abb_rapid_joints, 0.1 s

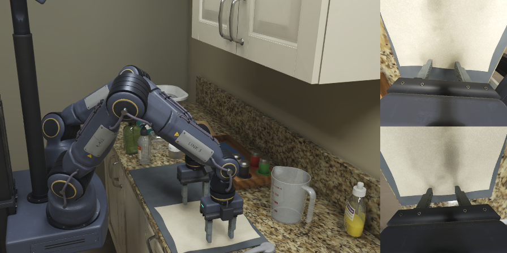R joints 27 26 4 97 -26 51 -96, 439 -401 27, 0 0 -100, 100 -3 0, 56. L joints -38 67 15 65 -30 67 -30, 444 -188 26, 0 0 -100, -100 3 0, 56. Torso joints 544. Base. Camera 3 -1282 717, 34 88 -35, 94 -35 2
T_ROB_R: MoveAbsJ [26.6,26.4,4.2,97.1,-26.1,51.5,-95.8], vmax, fine, tool0;
T_ROB_R: g_MoveTo 56.2;
T_ROB_L: MoveAbsJ [-37.6,67.2,14.9,65.3,-30.2,66.6,-30.0], vmax, fine, tool0;
T_ROB_L: g_MoveTo 56.3;
Set_torso [544.0];
Set_base [0.0,0.0,0.0];

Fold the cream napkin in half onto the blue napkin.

T_ROB_R: MoveAbsJ [26.9,27.2,4.0,97.6,-26.5,50.0,-95.5], vmax, fine, tool0;
T_ROB_L: MoveAbsJ [-37.3,68.1,14.5,66.0,-30.6,65.0,-29.8], vmax, fine, tool0;
Set_base [0.2,-0.2,0.0];
